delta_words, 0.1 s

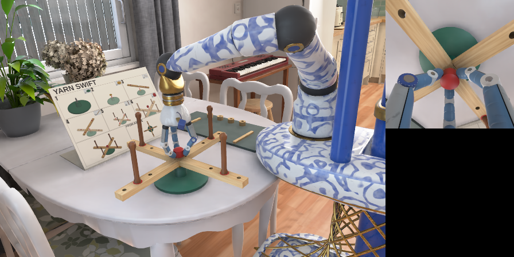R -68 401 833, 1 100 -1, -97 2 26, 26, tips 0 -21 147, 19 10 146, -18 10 146. Base. Camera 499, -2 37 93, 100 6 0

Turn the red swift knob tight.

R left 1 tipaway 1 cw 26 close 15t500512495i485492493m512493494 B500500500
